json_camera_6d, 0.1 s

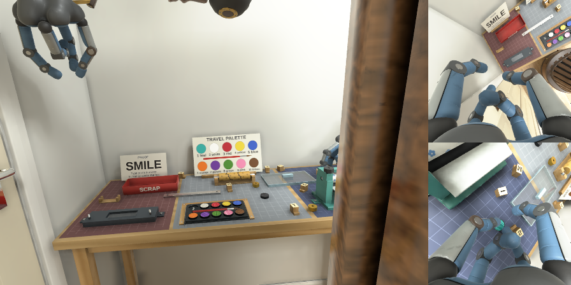R 471 121 904, -51 85 13, -16 -24 96, 12, tips 0 -10 178, 50 0 179, 0 21 177, 26 0 113. L -359 -177 570, -5 80 59, 96 -12 24, 30, tips 0 22 179, 50 0 179, 0 -27 179, 26 0 114. Camera 402, -6 -97 -25
{"right": {"position": [0.471, 0.121, 0.904], "rotation": [-0.847, -0.463, -0.260, -0.162, -0.242, 0.957], "gripper": 0.012, "thumb": [0.000, -0.010, 0.178], "index": [0.050, 0.000, 0.179], "middle": [0.000, 0.021, 0.177], "ring": [0.026, 0.000, 0.113]}, "left": {"position": [-0.359, -0.177, 0.570], "rotation": [-0.264, -0.585, 0.767, 0.963, -0.118, 0.242], "gripper": 0.030, "thumb": [0.000, 0.022, 0.179], "index": [0.050, 0.000, 0.179], "middle": [0.000, -0.027, 0.179], "ring": [0.026, 0.000, 0.114]}}

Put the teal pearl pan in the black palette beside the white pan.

{"right": {"position": [0.466, 0.099, 0.897], "rotation": [-0.848, -0.466, -0.253, -0.153, -0.241, 0.958], "gripper": 0.000, "thumb": [0.000, -0.005, 0.175], "index": [0.050, 0.000, 0.179], "middle": [0.000, 0.015, 0.174], "ring": [0.026, 0.000, 0.114]}, "left": {"position": [-0.359, -0.177, 0.570], "rotation": [-0.264, -0.585, 0.767, 0.963, -0.118, 0.242], "gripper": 0.029, "thumb": [0.000, 0.022, 0.179], "index": [0.049, 0.000, 0.179], "middle": [0.000, -0.027, 0.179], "ring": [0.026, 0.000, 0.114]}}
